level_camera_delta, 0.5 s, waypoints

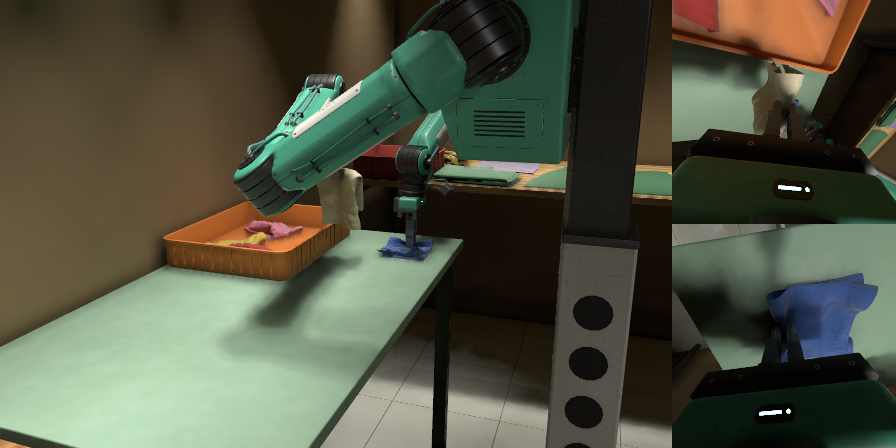R 187 474 1605, -2 100 -5, -33 -5 -94, 9. L 0 274 1507, 12 92 38, 27 -40 88, 10. Base. Camera 489, 0 26 97, 100 1 0

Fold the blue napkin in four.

R500501500501500500498 L470496593511504497499 B499500500
